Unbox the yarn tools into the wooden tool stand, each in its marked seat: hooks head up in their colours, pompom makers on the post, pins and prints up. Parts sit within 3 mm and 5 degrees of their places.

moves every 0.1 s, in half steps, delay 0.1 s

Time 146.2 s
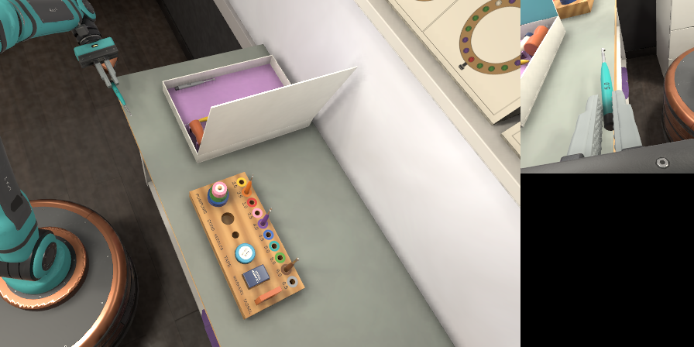C560 R431726435554537424418502442012

R560556533
R532558517500498500500
R515550507
R504532500
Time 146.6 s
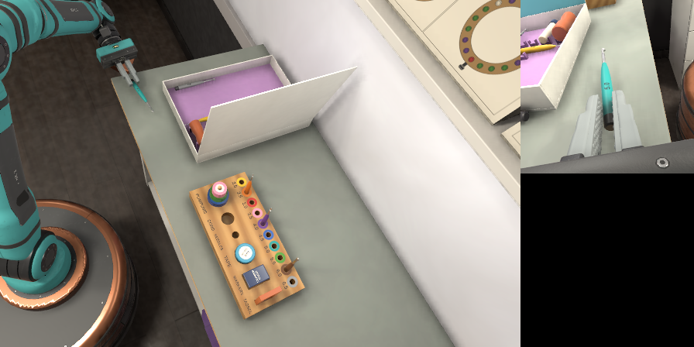C560 R443733442557534425420501440012

hold
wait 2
R499498497
hold
hold
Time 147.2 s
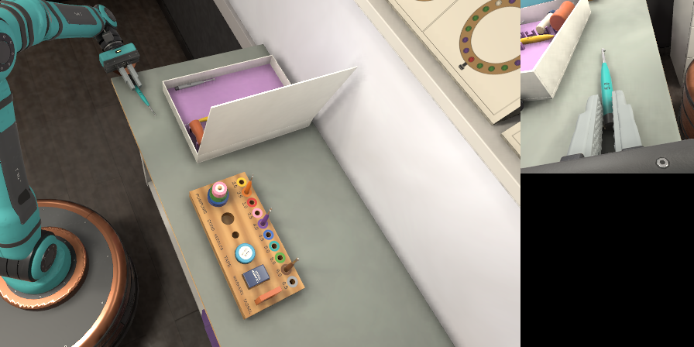C560 R443737443557534425421501439012

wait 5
R499498497500500500508
hold
hold
hold
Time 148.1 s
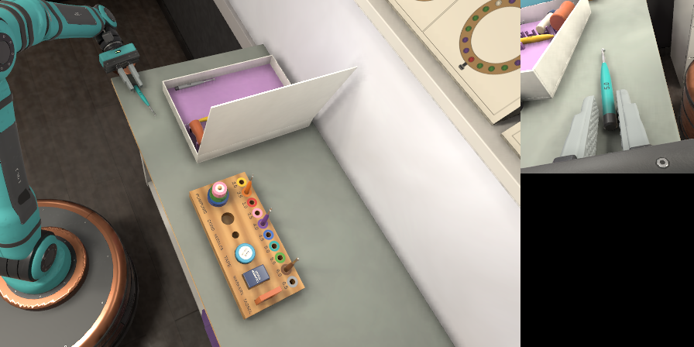C560 R443737443557534425421500439020

R501492498
R501474498
R501458498504502500500
R501454498520508494500
R502462497538516484500
